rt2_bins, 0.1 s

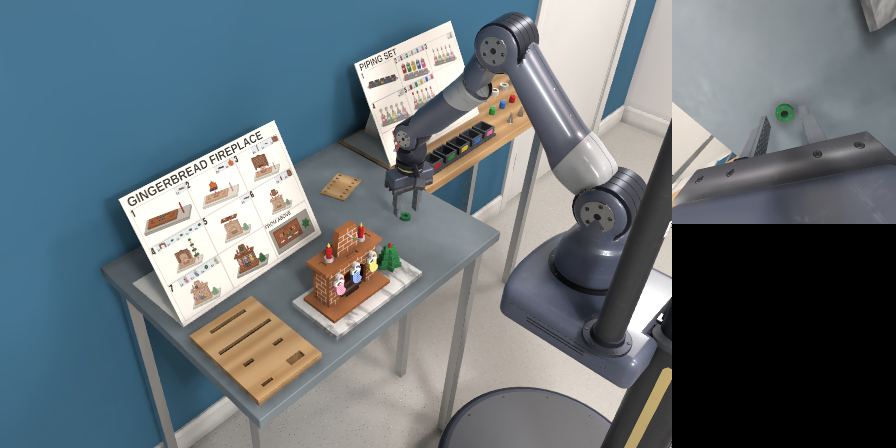R 525 34 32, 0 0 -100, 30 95 0, 44. Base. Camera -286 1085 1060, 55 -54 -63, -70 -71 0

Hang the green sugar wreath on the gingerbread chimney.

0 128 128 124 128 128 128 154 128 128 128
